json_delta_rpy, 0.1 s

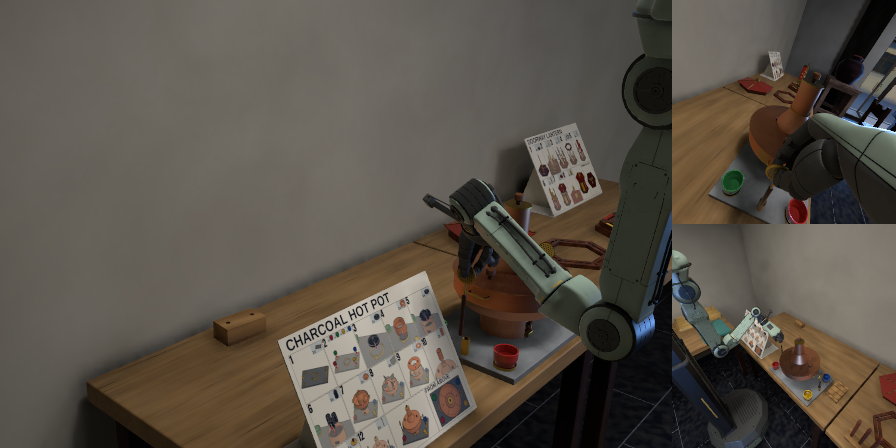R 500 -135 233, 28 -6 -96, 2 -100 7, 0, tips 19 47 148, 31 64 149, 8 65 149, -13 52 67. Base. Camera -351 1151 872, 66 -67 -34, -71 -71 2

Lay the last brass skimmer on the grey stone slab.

{"arm": {"position": {"x": -1.3, "y": 0.7, "z": 0.1}, "rotation": {"roll": 0.0, "pitch": 0.0, "yaw": -1.5}}}
